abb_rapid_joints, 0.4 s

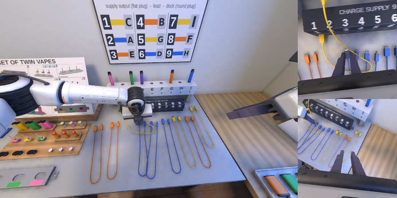R joints 135 97 -107 138 97 -87 24, 359 -326 221, 44 16 -88, 34 -94 0, 26. L joints 91 16 -106 97 -106 74 -91, 485 32 16, 25 2 -97, 7 -100 0, 16. Torso joints 323. Base. Head -4 42. Camera 153 -5 498, 74 -5 -67, -6 -100 0
T_ROB_R: MoveAbsJ [135.2,97.4,-106.5,138.4,96.8,-86.8,23.5], vmax, fine, tool0;
T_ROB_R: g_MoveTo 26.3;
T_ROB_L: MoveAbsJ [91.1,15.9,-105.9,96.7,-106.1,73.8,-90.9], vmax, fine, tool0;
T_ROB_L: g_MoveTo 15.8;
Set_torso [323.1];
Set_base [0.0,0.0,0.0];
Set_head [-3.5,42.3];

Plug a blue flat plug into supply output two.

T_ROB_L: MoveAbsJ [93.3,20.2,-104.8,97.6,-103.8,74.0,-96.7], vmax, fine, tool0;
T_ROB_L: g_MoveTo 0.0;
Set_head [-3.5,42.4];
